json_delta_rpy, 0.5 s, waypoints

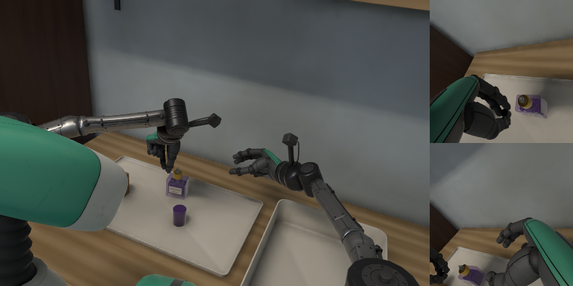R 679 -226 142, 3 91 -41, 100 -3 0, 50, tips 15 15 124, 23 79 126, 7 79 126, -10 40 66, -22 39 60. L 643 -45 122, -1 0 -100, -84 -54 1, 5, tips 14 -36 124, 24 -57 126, 6 -55 125, -10 -40 59, -21 -40 54. Base. Camera -111 -278 638, 87 13 -48, 19 -98 9

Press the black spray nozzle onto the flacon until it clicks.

{"right": {"position": {"x": 0.0, "y": 0.1, "z": 0.1}, "thumb": {"thumb_x": 0.0, "thumb_y": 0.1, "thumb_z": 0.0}, "index": {"index_x": 0.0, "index_y": 0.1, "index_z": 0.0}, "middle": {"middle_x": 0.0, "middle_y": 0.1, "middle_z": 0.0}, "ring": {"ring_x": 0.0, "ring_y": 0.1, "ring_z": -0.2}, "little": {"little_x": 0.2, "little_y": 0.0, "little_z": 0.0}}, "left": {"position": {"x": 34.3, "y": -16.2, "z": 0.3}, "rotation": {"roll": 0.0, "pitch": -0.2, "yaw": -1.6}, "grip": 0.00, "thumb": {"thumb_x": 3.0, "thumb_y": -16.5, "thumb_z": -6.0}, "index": {"index_x": -2.0, "index_y": 10.5, "index_z": -4.0}, "middle": {"middle_x": 0.0, "middle_y": 6.5, "middle_z": -3.0}, "ring": {"ring_x": 0.0, "ring_y": -1.0, "ring_z": -1.9}, "little": {"little_x": 0.0, "little_y": -1.0, "little_z": -1.6}}}
